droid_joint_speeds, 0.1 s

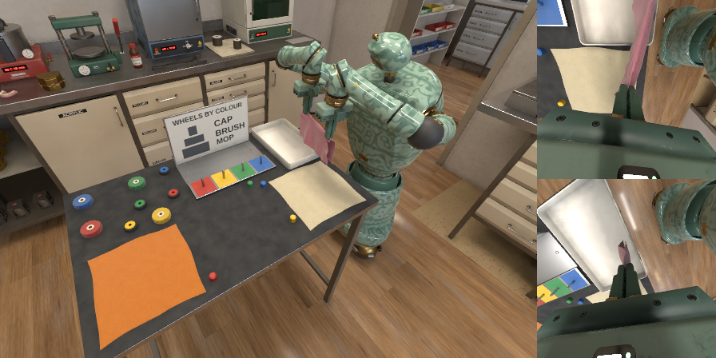R joints 131 30 -77 104 -118 137 -50, 479 -110 161, 0 0 -100, -98 21 0, 2. L joints 132 20 -81 89 162 -136 23, 520 66 162, 0 1 -100, -98 22 0, 3. Torso joints 136. Base. Camera 1139 611 691, -41 -60 -68, -84 54 2

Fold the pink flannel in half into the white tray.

[0.04, 0.07, -0.07, -0.02, -0.03, -0.03, -0.14, 1.00, -0.02, -0.08, 0.03, -0.09, -0.10, 0.04, 0.00, 0.95, 0.000, 0.000, 0.000, 0.00]
